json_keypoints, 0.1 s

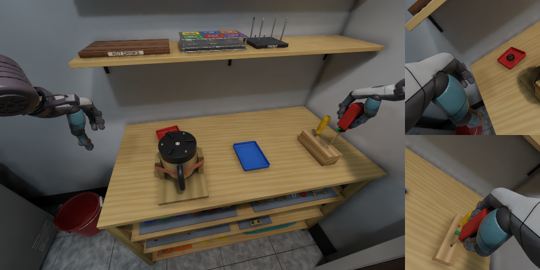R 606 -689 243, -1 -1 -100, 100 -3 0, 36, tips 22 30 153, 30 85 154, 6 86 154. L 639 269 278, 1 0 -100, -100 0 -1, 74, tips 21 -11 153, 30 -105 154, 6 -105 155. Base. Head -10 42. Camera 203 -15 619, 73 -13 -67, -17 -99 0
{"right": {"points": [606.6, -688.2, 362.6, 578.2, -688.5, 242.7, 633.7, -690.4, 242.5], "thumb": [21.7, 29.9, 153.0], "index": [30.4, 85.2, 154.4], "middle": [6.0, 86.5, 154.1]}, "left": {"points": [638.4, 269.8, 398.5, 592.3, 269.3, 278.2, 685.9, 269.5, 278.8], "thumb": [21.1, -11.0, 153.1], "index": [29.7, -104.6, 154.4], "middle": [5.9, -105.3, 154.6]}, "base": [0.0, 0.0, 0.000], "head": [-0.173, 0.734]}

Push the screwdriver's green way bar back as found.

{"right": {"points": [607.2, -691.7, 344.8, 586.4, -692.3, 224.9, 626.7, -693.6, 224.7], "thumb": [25.6, 69.0, 138.9], "index": [29.6, 59.6, 145.7], "middle": [6.3, 72.7, 149.1]}, "left": {"points": [638.0, 270.2, 398.5, 592.0, 269.6, 278.2, 685.7, 269.9, 278.9], "thumb": [21.2, -11.0, 153.2], "index": [29.8, -104.3, 154.4], "middle": [5.9, -105.3, 154.1]}, "base": [0.1, 0.0, 0.000], "head": [-0.176, 0.734]}
